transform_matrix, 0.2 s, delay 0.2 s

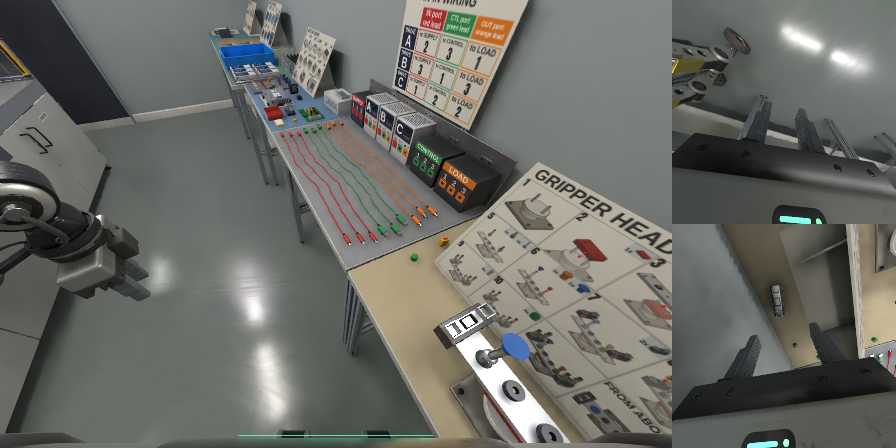R 292 -585 1125, 1 0 -100, -27 96 0, 69. L 301 350 990, 0 0 -100, 84 54 0, 34. Base. Head 0 49. Camera 118 0 1360, 66 0 -75, 0 -100 0
right matrix: -0.963 -0.271 0.007 0.292 -0.271 0.963 0.004 -0.585 -0.008 0.002 -1.000 1.125; gripper: 0.069
left matrix: -0.542 0.840 0.005 0.301 0.840 0.542 -0.002 0.350 -0.005 0.003 -1.000 0.990; gripper: 0.034
base: 0.000 0.000 0.000
head: 0.000 0.851

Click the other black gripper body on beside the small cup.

right matrix: -0.913 -0.408 0.003 0.291 -0.408 0.913 -0.002 -0.599 -0.002 -0.003 -1.000 1.037
left matrix: -0.543 0.840 0.005 0.301 0.840 0.543 -0.002 0.350 -0.005 0.003 -1.000 0.990
head: 0.000 0.850
